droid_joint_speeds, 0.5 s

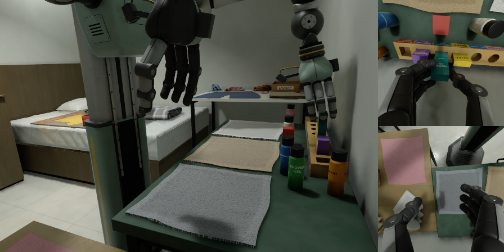R joints 122 42 -127 116 -76 26 51, 420 -265 1071, -25 -7 -97, -26 97 0, 78, tips 0 -49 145, 23 47 147, 0 47 147, -23 47 147. L joints 102 30 -119 101 -64 -6 84, 575 173 975, 22 4 -98, -25 97 -1, 32, tips 0 24 145, 23 -18 146, 0 -26 147, -23 -17 146. Torso joints 826. Base. Camera 696 -539 1121, -61 75 -25, 78 62 -5

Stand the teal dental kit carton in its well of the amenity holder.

[0.00, 0.00, 0.00, 0.00, 0.00, 0.00, 0.00, 0.37, 0.000, 0.000, 0.000, 0.000, 0.000, 0.000, 0.000, 0.000, 0.000, 0.000, 0.000, 0.000, -0.04, -0.01, -0.01, -0.02, 0.03, -0.03, -0.02, 0.87, 0.000, 0.000, 0.000, 0.000, 0.000, 0.000, 0.000, 0.000, 0.000, 0.000, 0.000, 0.000, 0.000, 0.000, 0.000, 0.000]
